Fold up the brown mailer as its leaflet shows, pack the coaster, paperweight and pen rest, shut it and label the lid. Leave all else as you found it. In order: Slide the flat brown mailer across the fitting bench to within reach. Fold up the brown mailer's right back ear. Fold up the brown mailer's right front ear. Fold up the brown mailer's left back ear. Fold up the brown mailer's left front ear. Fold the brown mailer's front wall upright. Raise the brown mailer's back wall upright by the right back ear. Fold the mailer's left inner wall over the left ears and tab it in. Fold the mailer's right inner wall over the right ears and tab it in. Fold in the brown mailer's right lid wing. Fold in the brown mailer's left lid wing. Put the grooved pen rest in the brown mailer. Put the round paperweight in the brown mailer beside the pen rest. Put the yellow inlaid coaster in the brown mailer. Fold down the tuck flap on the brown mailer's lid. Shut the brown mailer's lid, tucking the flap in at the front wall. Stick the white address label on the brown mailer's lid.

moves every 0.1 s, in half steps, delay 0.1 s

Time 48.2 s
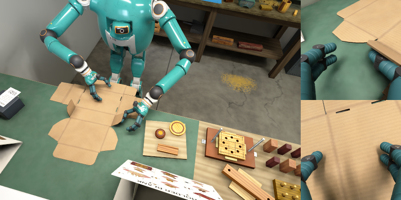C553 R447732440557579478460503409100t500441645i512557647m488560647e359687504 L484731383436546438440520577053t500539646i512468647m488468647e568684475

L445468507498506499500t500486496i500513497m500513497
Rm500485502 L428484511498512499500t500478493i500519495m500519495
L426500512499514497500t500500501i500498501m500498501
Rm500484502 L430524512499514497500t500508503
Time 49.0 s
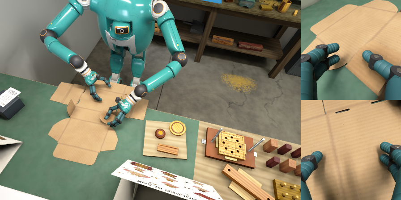C553 R447732440557579478460503408100t500441645i512557647m488559646e359687504 L460732389430546446451523584041t500530646i512472647m488472647e555686468

Rm500484503 L497512505
Rm500483503 L510496503503496499500
L524478503503492499500
L547460495502488501500
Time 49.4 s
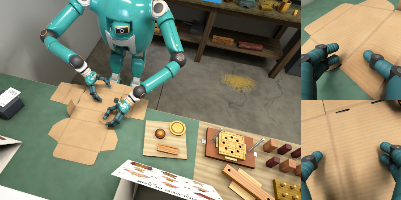C553 R447732440557579478460503408100t500441645i512557647m488559646e359687504 L459733390429547447451523584044t500532646i512472647m488472647e554686468

L564460489503486502500t500501500
Rm500482503 L574480485503486502500t500498499e549486520
L577498492502490501500t500495499e550486522
L575504523495500497500t500495499e564480533
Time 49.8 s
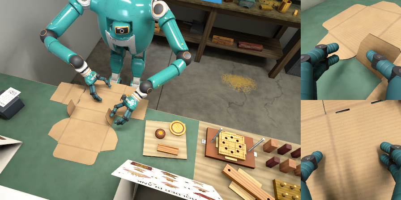C553 R447732440557579478460503408100t500441645i512557647m488559646e359687504 L472726388435547441443521580047t500535647i512472647m488472647e564686473

Rm500482502 L570502558489512491500
L567500588484522488500
R502532513m500482502 L560498607481530484500
L553500615478536482500
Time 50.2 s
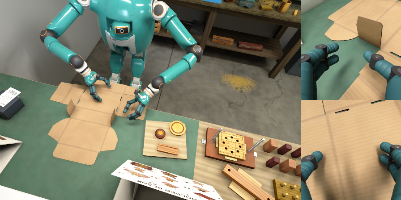C553 R447732439557579478460503409100t500441645i512557647m488559647e359687504 L488726400433546442450530581042t500531646i512472647m488472647e580679482

L548506616472542481500
L544516619466548480500
L539520616464552479500
Rm500481502 L528518598469544482500
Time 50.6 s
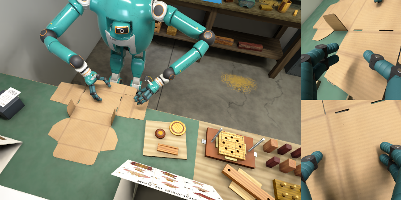C553 R447732440557579478460503409100t500441645i512557647m488559646e359687504 L499726426424546454482553583042t500531646i512472647m488472647e594660492

L519514574478534487500
L509512540488520493500
L501504510
hold
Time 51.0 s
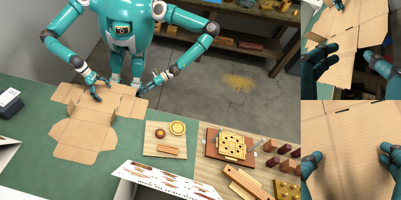C553 R447732440557579478460503408100t500441645i512557647m488559646e359687504 L503729443418547466508568573042t500531646i512472647m488472647e596652496

hold
L499516497496502500500
R500532512 L498534499491504499500
L495546501487506499500
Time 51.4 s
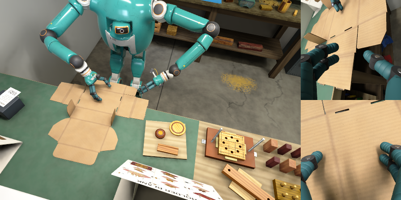C553 R447732439557579478460503408099t500441645i512557647m488558646e359687504 L503730443418546466509569572042t500531646i512472647m488472647e596653495

L487546502487506499500
L464528506491504499500
L441504509500500500500
Rm500481503 L445470507521490503500
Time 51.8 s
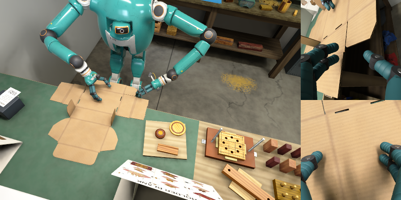C553 R447732439557579478460503408099t500441645i512557647m488558646e359687504 L499739444417544466512575565042t500531646i512472647m488472647e595664495

L461442503542478508500
L465438500553472517500
L458454505557470522500e498530508
Rm500482502 L439474508547476518500e488574509
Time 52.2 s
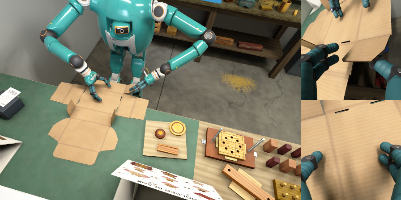C553 R447732439557579478460503408099t500441645i512557647m488558647e359687504 L489729445418547466497555583042t500531646i512472647m488472647e595665495

L428494511531482514500t500499500e472606509
L431518510517490507500e461610507
L439538508505496503500e455596506
L456544504e462570505
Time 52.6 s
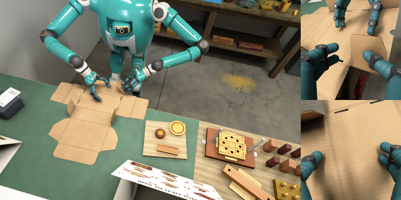C553 R447732439557579478460503409099t500441645i512557647m488557647e359687504 L475727448418547467480531593041t500529645i512472647m488472647e590685497

Rm500483502 L473540503500498500500t500501500e474544505
L489526503e488522505
Rm500484502 L498508499e498506503
L512490495t500503501
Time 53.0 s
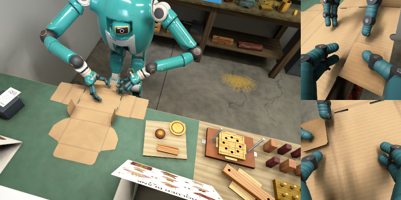C553 R447732439557579478460503408099t500441645i512557647m488557647e359687504 L468734449418547466479530593039t500528645i512472647m488472647e584695498

L525472494t500504501
L541460489
L555460486503500502500t500502500
Rm500484502 L565476485508498502500
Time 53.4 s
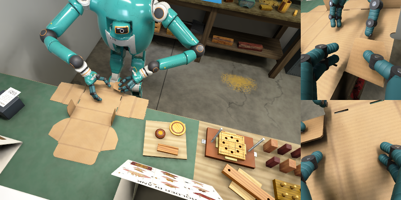C553 R447732439557579478460503408099t500441645i512557647m488557647e359687504 L473729448419547466479530593042t500531646i512472647m488472647e588688497

L567496484510496503500t500499500
Rm500485502 L556510487510494503500
L542514488507494504500
L524510491505498503500
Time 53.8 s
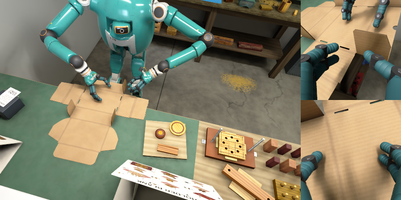C553 R447732439557579478460503408099t500441645i512557647m488557647e359687504 L487726445418547467475524594042t500531646i512472647m488472647e595669497

hold
hold
Rm500485503
L500502500
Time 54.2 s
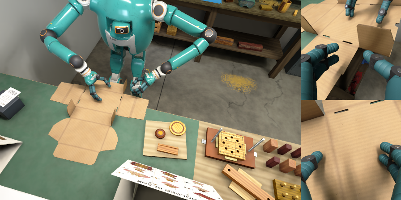C553 R447732439557579478460503408099t500441645i512557647m488557646e359687504 L490727444418547467474521594041t500530646i512472647m488472647e595660494

Rm500485503
R499522509 L499492497501500498500
R498500508 L498476499503502495500
R497476505m500485502 L497462501502506492500e489432480
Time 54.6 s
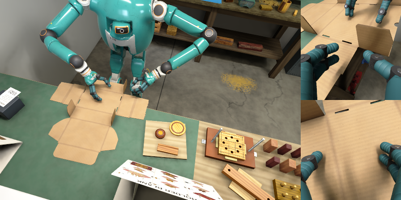C553 R447731440557579478460504408099t500441645i512557647m488558647e359686504 L490727444418547467474521594041t500530646i512472647m488472647e595660494

R484464488508500495500 L492452502501508491500e483418474
R443478448497500498500m500507499 L469442510495514488500e483440478
R422506428490500501500m500512498 L443444522489520487500e481478477
R447526452492500502500m500513498 L425468528481522489500e481528473
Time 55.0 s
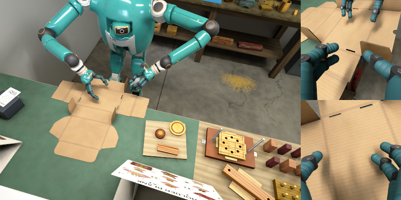C553 R441726435557579480460506409093t500441645i512557647m488545649e358683503 L488716445420553472482524595041t500530646i512472647m488472647e592646489

R480530483495500501500 L421490528475522492500e477564468
R498534499m500504499 L424512539467520492500
R500534500497500501500 L427524550460516493500
R500532500 L438542558455510494500
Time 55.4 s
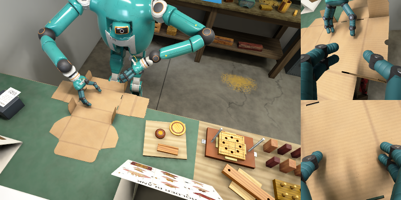C553 R433732429557579477460502408099t500441645i512557647m488557647e358685504 L470712452420554475500542591041t500530646i512472647m488471647e587658483

R500534504499500502500 L451560564453506493500
R499536506 L465576551459498494500
Rm500501501 L479590532471494494500
L491586516482492494500
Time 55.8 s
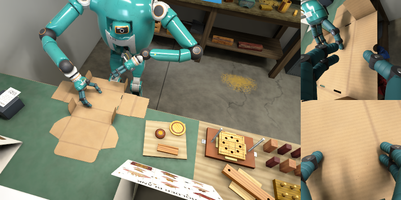C553 R434733428556578472460496408099t500441645i512557647m488558646e358686506 L459724465421548462507569572041t500530646i512471647m488471647e580689488

Rt500499500 L495570504491494495500e486556540
L498544499497496498500e492526518
Rm500501502 L499518497e499508506
hold
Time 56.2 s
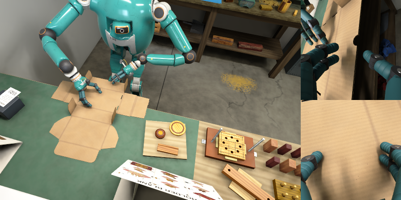C553 R434733428556578472460496408099t500441645i512557647m488558646e358686506 L458739467424547454506575566041t500530646i512471647m488471647e576703497

hold
R500534504 L497498470t500501500i500498500m500498500
R499536506 L492490447503502499500t500510500i500490500m500490500
Rt500499501 L494466448523504497500t500518500i500482500m500482500
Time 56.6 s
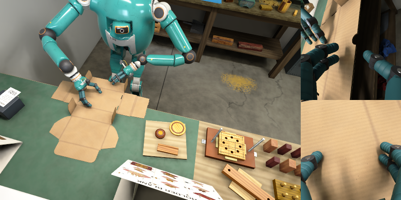C553 R434733428556578472460496409099t500441645i512557647m488557647e357686506 L458739465424547454506575566042t500530646i512471647m488471647e576703496

Rm500502501 L497444459545506494500t500524500i500475500m500476500
L497446461554502495500t500528499i500473499m500473499
L496458460556496496500t500526498i500476499m500476499
Rt500498500 L494468455552494494500t500519497
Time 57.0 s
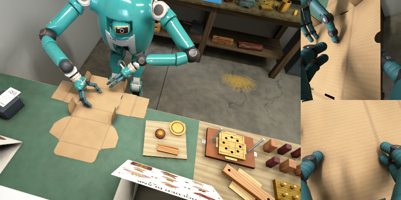C553 R434733428556578472460496409099t500442646i512557647m488558647e357686506 L457730456425559470509554583092t500557646i512447647m488448647e574683479

L492478451549492492500t500511498e464396444
Rt500497499 L493488449547490491500t500502500e459418455
L493494449543492490500t500497502i500499500m500499500e462458470
Rt500496499 L492498451536494491500t500493502
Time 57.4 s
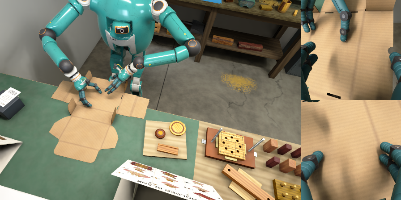C553 R434733428556578472460496409098t500442646i512557647m488558647e357686506 L456725447430570490505520598126t500577643i512433646m488433646e567662467

L492498463526496492500t500494502
L494500483514500496500
hold
hold
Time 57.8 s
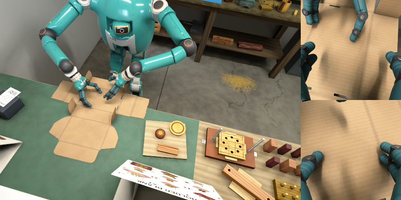C553 R434733428556578472459496409099t500442646i512557647m488558647e357686506 L455725440433574502504500600121t500570645i512432646m488432646e561661464

Rt500496500
hold
Rt500495500
Rt500495499 L501504498
hold
Rt500495499m500502500
